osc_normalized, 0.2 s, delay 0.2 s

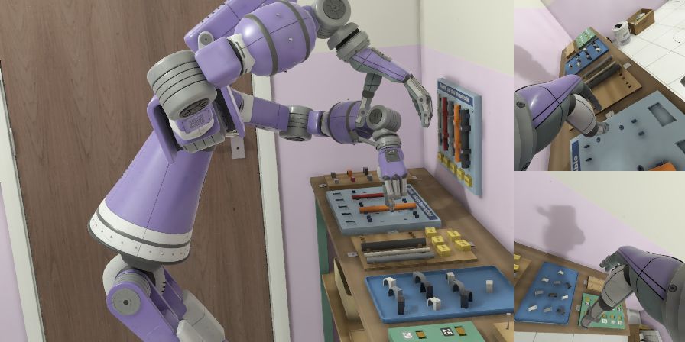R 423 -414 358, 0 0 -100, 96 -29 0, 96, tips 15 -12 123, 21 106 124, 4 106 125, -13 107 122. L 502 52 51, 0 1 -100, -1 100 1, 15, tips 14 -26 124, 15 -68 126, 6 -43 74, -10 -40 66. Base. Camera 154 -1756 626, 1 97 -25, 100 -3 -8

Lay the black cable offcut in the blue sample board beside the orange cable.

[0.000, 0.000, 0.000, 0.000, 0.000, 0.000, -1.00, 0.000, 0.000, 0.000, 0.000, 0.000, 0.000, 0.000, 0.000, 0.000, 0.000, 0.000, 0.000, -0.041, -0.271, 0.002, 0.005, 0.002, -0.014, 0.68, 0.000, 0.000, 0.000, 0.000, 0.000, 0.000, 0.000, 0.000, 0.000, 0.000, 0.000, 0.000, 0.000, 0.000, 0.000]
